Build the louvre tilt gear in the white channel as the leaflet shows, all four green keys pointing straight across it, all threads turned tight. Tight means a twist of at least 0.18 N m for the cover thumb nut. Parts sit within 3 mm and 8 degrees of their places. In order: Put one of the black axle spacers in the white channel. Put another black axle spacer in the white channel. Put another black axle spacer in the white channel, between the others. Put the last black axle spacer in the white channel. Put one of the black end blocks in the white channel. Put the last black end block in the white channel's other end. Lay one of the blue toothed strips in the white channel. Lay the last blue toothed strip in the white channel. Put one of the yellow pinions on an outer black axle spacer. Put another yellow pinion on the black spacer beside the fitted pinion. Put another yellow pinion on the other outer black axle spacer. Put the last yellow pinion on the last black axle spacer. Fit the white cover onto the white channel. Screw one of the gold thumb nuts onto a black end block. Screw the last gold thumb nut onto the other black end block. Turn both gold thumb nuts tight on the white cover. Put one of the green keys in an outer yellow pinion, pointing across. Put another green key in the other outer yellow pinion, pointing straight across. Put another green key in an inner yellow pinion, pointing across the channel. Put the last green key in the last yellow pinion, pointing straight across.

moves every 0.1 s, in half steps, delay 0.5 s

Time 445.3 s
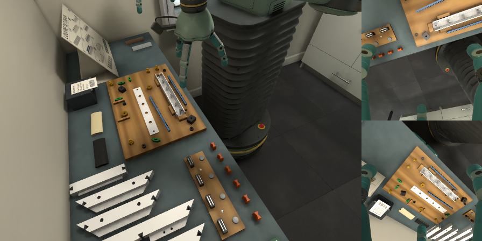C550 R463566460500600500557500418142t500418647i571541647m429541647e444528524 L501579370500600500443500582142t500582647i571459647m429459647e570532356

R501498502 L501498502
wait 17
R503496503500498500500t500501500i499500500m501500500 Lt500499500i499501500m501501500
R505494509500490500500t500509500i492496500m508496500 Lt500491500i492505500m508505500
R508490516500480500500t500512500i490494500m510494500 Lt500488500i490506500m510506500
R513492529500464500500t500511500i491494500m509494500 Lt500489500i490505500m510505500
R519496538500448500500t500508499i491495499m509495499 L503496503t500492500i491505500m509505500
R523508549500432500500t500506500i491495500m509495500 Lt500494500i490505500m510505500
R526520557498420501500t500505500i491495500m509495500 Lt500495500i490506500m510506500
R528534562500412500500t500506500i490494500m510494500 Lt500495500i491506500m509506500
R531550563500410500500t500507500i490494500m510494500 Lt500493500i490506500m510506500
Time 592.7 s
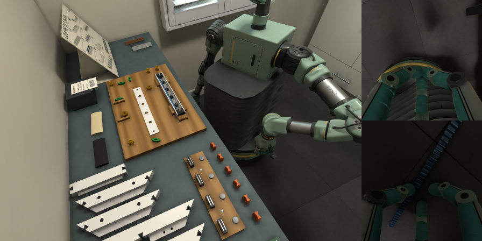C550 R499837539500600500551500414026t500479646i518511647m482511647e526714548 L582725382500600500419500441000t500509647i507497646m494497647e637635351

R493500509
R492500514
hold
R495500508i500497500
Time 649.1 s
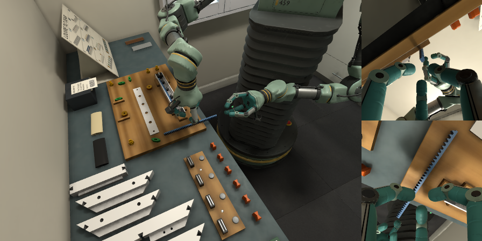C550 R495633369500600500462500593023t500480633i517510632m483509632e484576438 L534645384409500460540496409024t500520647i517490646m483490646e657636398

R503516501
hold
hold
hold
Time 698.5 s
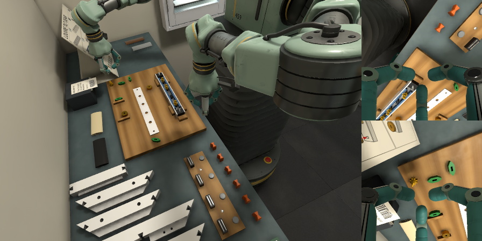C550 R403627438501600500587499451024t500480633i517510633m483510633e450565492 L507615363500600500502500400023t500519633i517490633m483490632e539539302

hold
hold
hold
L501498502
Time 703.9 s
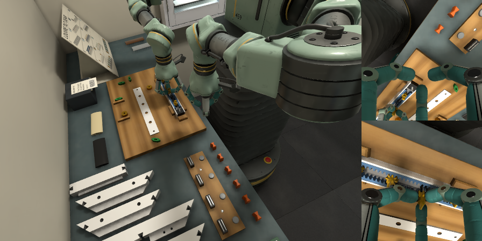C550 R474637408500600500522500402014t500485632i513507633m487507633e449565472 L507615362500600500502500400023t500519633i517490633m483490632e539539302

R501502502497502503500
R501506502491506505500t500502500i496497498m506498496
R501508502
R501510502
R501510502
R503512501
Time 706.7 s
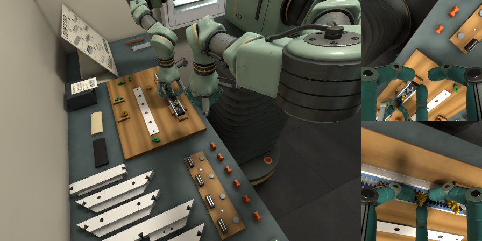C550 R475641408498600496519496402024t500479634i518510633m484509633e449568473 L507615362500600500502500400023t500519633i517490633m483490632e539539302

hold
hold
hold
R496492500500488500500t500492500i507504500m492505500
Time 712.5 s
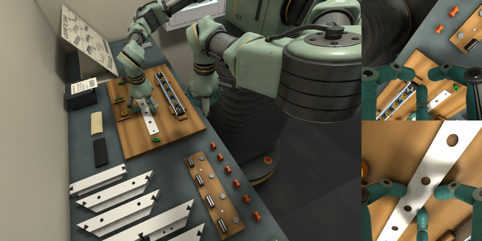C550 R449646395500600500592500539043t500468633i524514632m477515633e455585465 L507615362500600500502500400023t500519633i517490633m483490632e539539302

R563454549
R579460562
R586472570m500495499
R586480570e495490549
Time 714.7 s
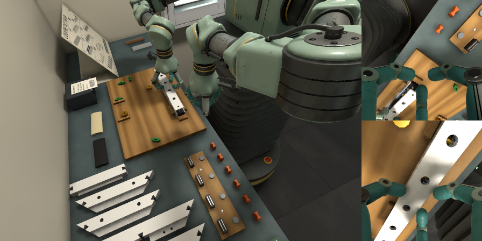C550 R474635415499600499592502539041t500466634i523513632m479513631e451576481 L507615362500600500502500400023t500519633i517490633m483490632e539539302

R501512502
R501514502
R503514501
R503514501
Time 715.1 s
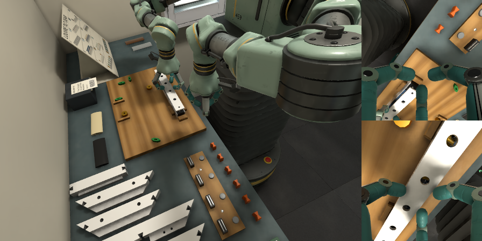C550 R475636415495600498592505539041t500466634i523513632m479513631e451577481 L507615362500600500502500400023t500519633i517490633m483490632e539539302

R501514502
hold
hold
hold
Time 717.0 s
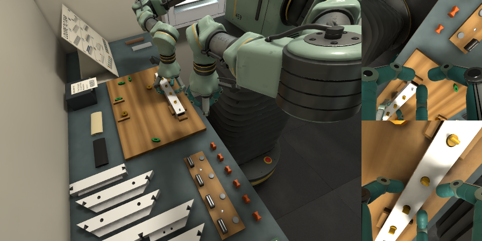C550 R475641415495600498592505539056t500459642i530517637m472517636e452581481 L507615362500600500502500400023t500519633i517490633m483490632e539539302

R501490502
R501474502
R501456502
R503440501
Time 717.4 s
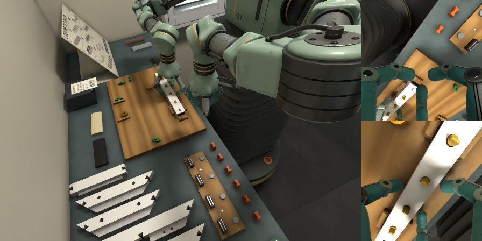C550 R475641415495600498592505539063t500459643i533519641m467519640e452581481 L507615362500600500502500400023t500519633i517490633m483490632e539539302

R502436499500500496500
R502442499503500492500
R501458502503500490500
R501474502
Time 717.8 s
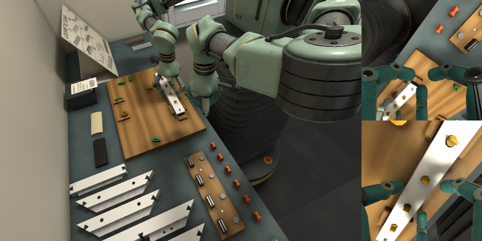C550 R475639415495600498592505539062t500461641i533519641m467519640e452580481 L507615362500600500502500400023t500519633i517490633m483490632e539539302

R501488502
hold
hold
Ri501500500
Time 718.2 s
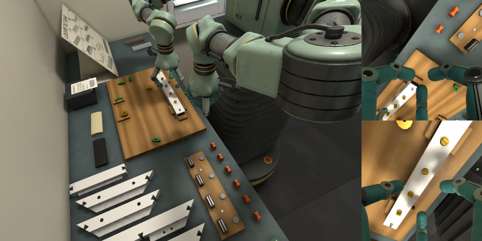C550 R475630415497600499592503539062t500461641i533519641m467519640e450572481 L507615362500600500502500400023t500519633i517490633m483490632e539539302

Rt500494503i506503503m495503503
Rt500480507i517510507m483510507
Rt500468507i529517507m471517507
Rt500467503i529517503m470517503
Rt500479500i522513499m478513499
Rt500489498m489506498
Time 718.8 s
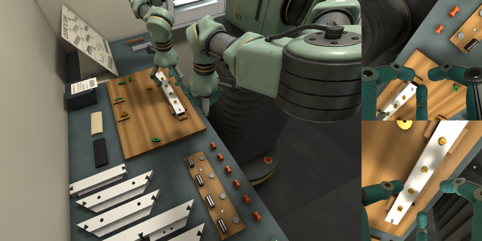C550 R475628415500600500592500539062t500461641i533519641m467519640e449569481 L507615362500600500502500400023t500519633i517490633m483490632e539539302

Rt500495499
hold
hold
Lt500501500m500500501
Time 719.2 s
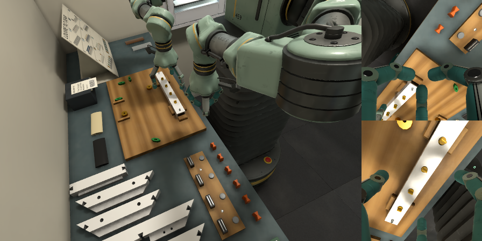C550 R475628415500600500592500539123t500430649i560535649m440535648e449569481 L507615362500600500502500400023t500519633i517490633m483490632e539539302

Lt500508506i506497506m494496507
Lt500524514i523487514m477487515
Lt500545515i539478515m461478515
Lt500549508i546474507m454474507
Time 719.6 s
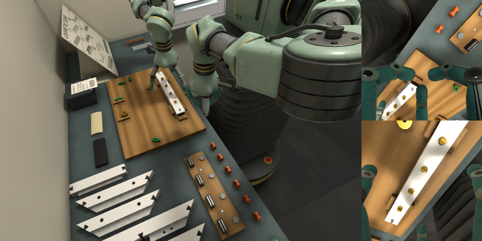C550 R475628415500600500592500539142t500418647i571541647m430541647e449569481 L507615362500600500502500400023t500519633i517490633m483490632e539539302

Lt500538500i531482500m468482500
Lt500521497i519489497m481489497
hold
hold
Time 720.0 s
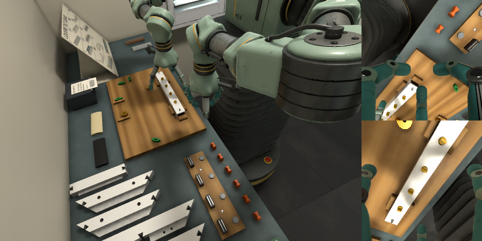C550 R475628415500600500592500539142t500418647i572541647m429541647e449569481 L507615362500600500502500400052t500534643i530483643m471483644e539539302

Lt500501500
hold
R499496503t500506500i494497500m505497500 Lt500492500i494503500m505503500
R491492505t500512500i489494500m511494500e501504508 Lt500487500i489506500m511506500
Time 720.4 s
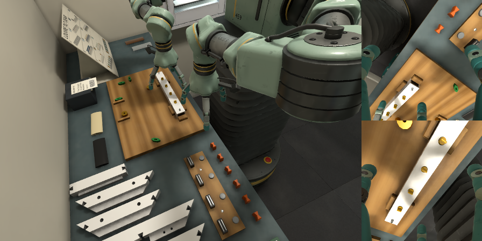C550 R475628415500600500592500539142t500418647i572541647m429541647e449569481 L507615362500600500502500400140t500579647i567461647m432461648e539539302

R482488509t500511500m510494500e501504515 Lt500488500i490506500
R473488514t500509499i491495499m509495499 Lt500491500i491505500m509505500
R468490517t500506500i491494500m510495500 Lt500494500i490505500m509505500
R466494517t500505500i490494500m510494500 Lt500496500i490506500m509505500
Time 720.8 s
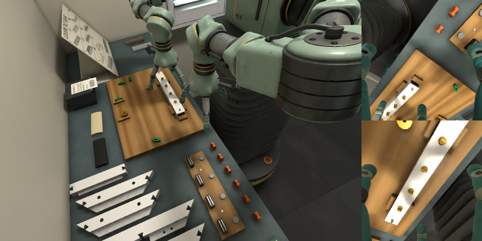C550 R475628415500600500592500539142t500418647i571541647m430541647e449569481 L507615362500600500502500400142t500582647i571459647m429459647e539539302

R464496518t500506500i490494500m511494500 Lt500495500i490506500m509505500
R464498518t500507500i490494500m510494500 Lt500494500i490506500m509505500
R464500518t500508500i490494500m510494500 Lt500493500i490506500m509505500
R465502515t500508500i490494500m510494500 Lt500492500i490506500m510505500
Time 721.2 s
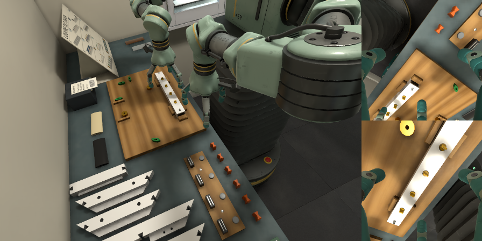C550 R472627416500600500592500539119t500432647i558534647m442533647e449569482 L507615362500600500502500400119t500567647i559466647m441466647e539539302

R463504516t500508500i490494500m510494500 Lt500492500i490506500m510506500
R466504517500502500500t500508500i490494500m510494500 Lt500492500i490506500m510506500
R466504517t500509500i489494500m510494500 Lt500492500i489506500m510506500
R466506517t500511500i489494500m511494500 Lt500490500i489506500m511506500
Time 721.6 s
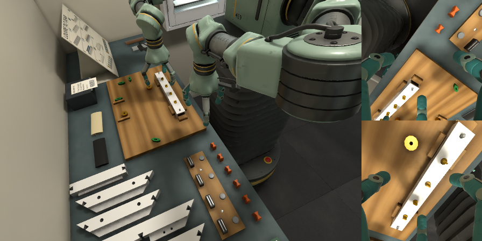C550 R466626419500600500592500539095t500440647i546527647m455526647e450569487 L507615362500600500502500400097t500560647i546473647m452472647e539539302

R466508517t500512500i494497500m505497500 Lt500488500i495503500m511506500
R466510517t500512500i495497500m505497500 Lt500488500i495503500m505503500
R468512517t500513500i497498500 Lt500487500m504503500
R469516514t500502499i495497499m504497499 Lt500498499i496502499m504502499
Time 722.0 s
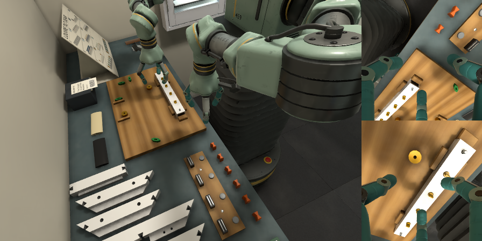C550 R460627421500600500592500539071t500450647i535520647m466520647e450570491 L507615362500600500502500400072t500550647i535480647m464479647e539539302

R473520513t500501500i499499500m501499500 Lt500496499i492504498m508505498
R478522510t500502499i498499499m502499499 Lt500496500i499500500m501500500
R484520508t500508499i495497498m505497498 Lt500495499i497502499m503502499
R491514505t500501500i501500500m499501500 Lt500500501i503499501m497498501
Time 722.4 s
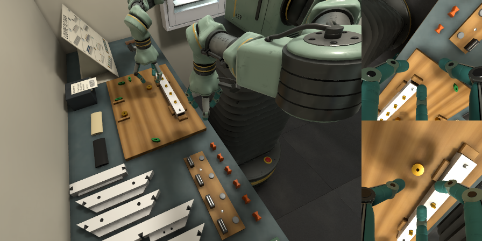C550 R454629424500600500592500539048t500464647i526515647m474515647e451572494 L507615362500600500502500400049t500537647i526485647m474485647e539539302

Rt500500501i500500501m500500501 Lt500498500
Rt500500501i503502501m497502501
Rt500502500 Lt500498500
R503498501
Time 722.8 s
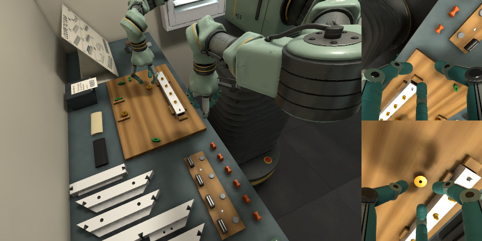C550 R449632426500600500592500539041t500469646i523513646m477513646e452574496 L507615362500600500502500400038t500530646i522487646m478487646e539539302

hold
R503502501
R502512499501502502500
R502522499
R502530499
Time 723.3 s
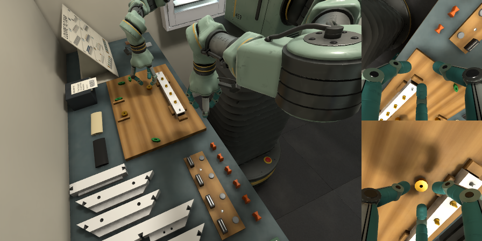C550 R448634426500600500592500539040t500472647i524514646m476514646e452576497 L507615362500600500502500400039t500528647i524487647m476486647e539539302

R502532499
R502526499
R502520499
R503514501
R503508501500500500500
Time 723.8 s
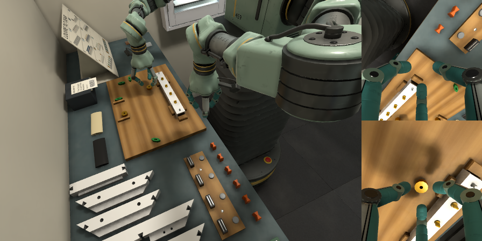C550 R449635426500600500592500538040t500472647i524514646m476514646e452577496 L507615362500600500502500400040t500528647i524487647m476486647e539539302

hold
hold
hold
R500500500t500502500i499499500m501500500
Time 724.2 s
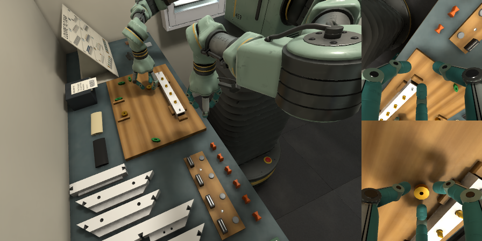C550 R449641426500600500593500538040t500472647i524514646m476514646e453580496 L507615362500600500502500400040t500528647i524487647m476486647e539539302

Rt500505500i496498500m504498500
hold
Rt500505500i496498500m504498500
Rt500505500i496498500m504498500
Rt500505500i496498500m504498500
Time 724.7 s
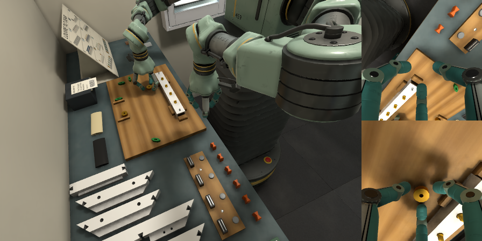C550 R449642426500600500593500538040t500472647i524514646m476514646e454581496 L507615362500600500502500400040t500528647i524487647m476486647e539539302

R503498501t500505500i496497500m504498500
Rt500505500i496497500m504497500
Rt500501500i496497500m500499500
R503496501t500502499i497498499m503498499
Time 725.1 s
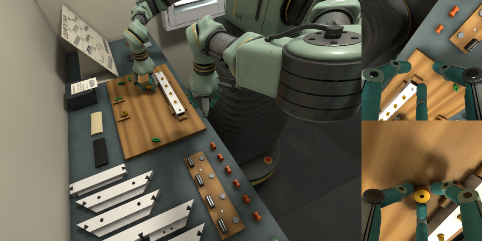C550 R448642426500600500593500538032t500477647i521512646m479512646e454581496 L507615362500600500502500400040t500528647i524487647m476486647e539539302

R503486501500498500500t500506497i493496496m507496496
R503472503500492500500t500506497i495497497m506497497
R507458512500474500500
R512452521500454500500
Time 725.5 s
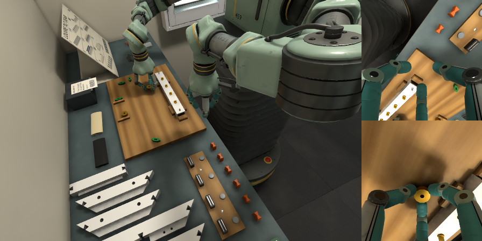C550 R448642426500600500593500538022t500482647i517510647m483510647e454581496 L507615362500600500502500400040t500528647i524487647m476486647e539539302

R520454531500430500500t500504498i494497497e503490525
R523460538500412500500m505496498
R525466544500396500500
R529474549500386500500t500505498m506496497
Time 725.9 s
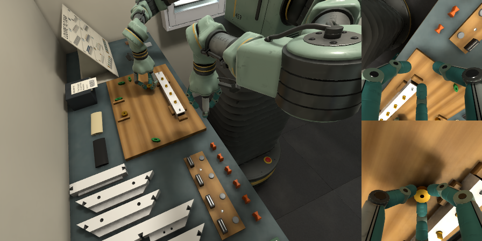C550 R449640426500600500592500540021t500483646i516509647m483510646e453580496 L507615362500600500502500400040t500528647i524487647m476486647e539539302

R529480549500384500500t500506498i494496497m507496497
R529486549500386500500i493495496m508495496
R525492544502396499500
R524496540502406499500
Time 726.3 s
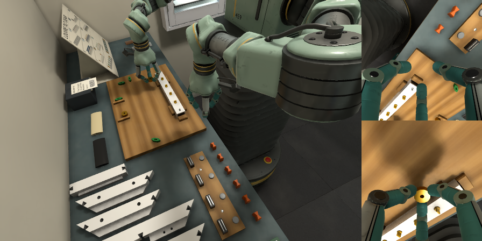C550 R451633431500600500570500571021t500482646i516509646m483510646e453578500 L507615362500600500502500400040t500528647i524487647m476486647e539539302

R519498533500422500500t500507497i493496497e517520528
R517502528500434500500e517524521
R514504520500450500500
R510508515500464500500
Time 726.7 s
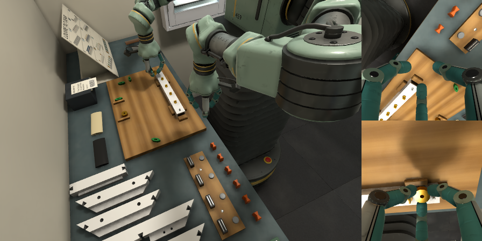C550 R456631438500600499515501599021t500483647i516509646m483510646e456578508 L507615362500600500502500400040t500528647i524487647m476486647e539539302

hold
R504502505500490500500
hold
L503498501
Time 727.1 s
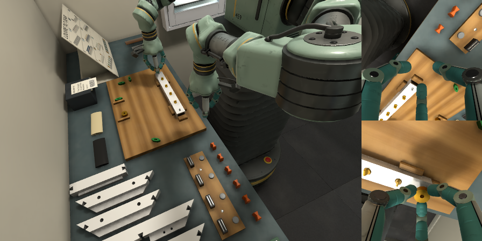C550 R458631443500600500476500597021t500483647i516509646m484509646e459581513 L507615362500600500502500400040t500528647i524487647m476486647e539539302

hold
hold
R502500499
R501504497498500501500
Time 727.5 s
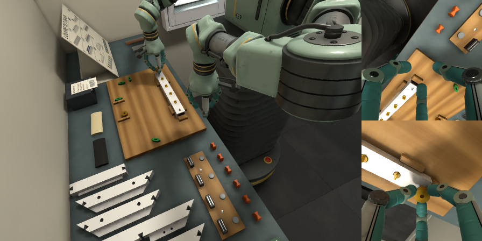C550 R459632445500600500461500592021t500483646i516509646m484509646e460583515 L507615362500600500502500400040t500528647i524487647m476486647e539539302

R503508497
R502508499
R502508499
R503508501
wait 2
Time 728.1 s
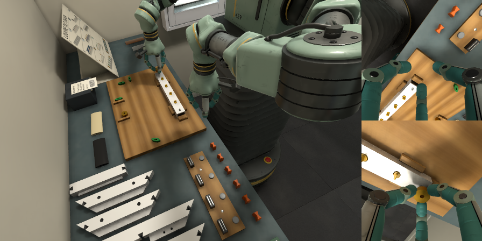C550 R459632445500600500460500592021t500483646i516509646m484509646e460584515 L507615362500600500502500400040t500528647i524487647m476486647e539539302

hold
R502498499 L489494504500494500500i499500500m501501500
L474490510500488500500t500496499i495503498m505503498
L449488517500478500500t500498500i499501500m502501500
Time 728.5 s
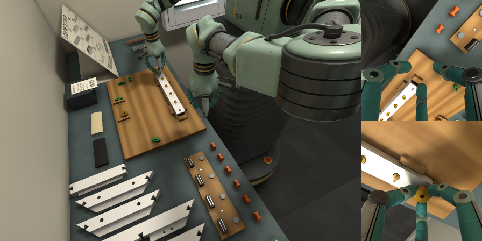C550 R459634445500600499460501592021t500483646i516509646m484509646e461585515 L507615362500600500502500400040t500528647i524487647m476486647e539539302

L428490523501468502500t500497499i496502498m504502498
L405494532501456502500t500500501i501499501m499499501
Ri493495497m508496497 L386498537500446500500
L369502543500440500500m498499501
